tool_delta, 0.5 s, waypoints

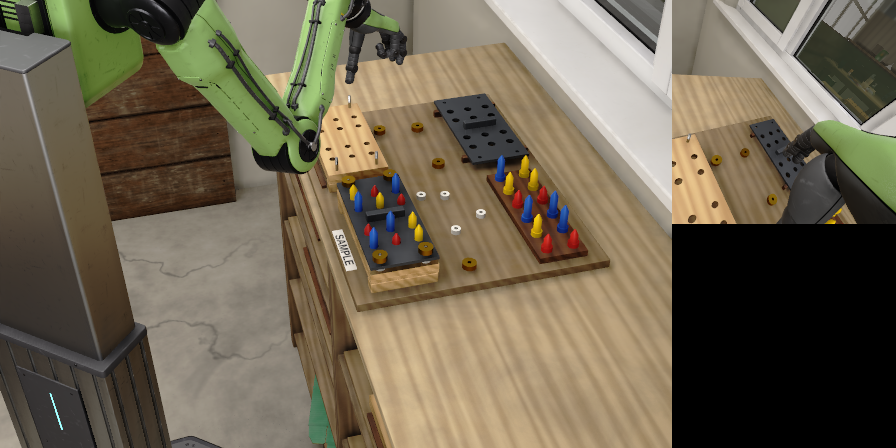R 41 803 1546, 0 100 0, 75 0 66, 96, tips 15 -12 123, 24 105 124, 6 106 125, -10 40 66. Base. Camera 1060, -2 60 80, 100 4 0

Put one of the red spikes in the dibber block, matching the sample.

R501501500500500500500t500500500i500500500m499500500r500500500 B500500467
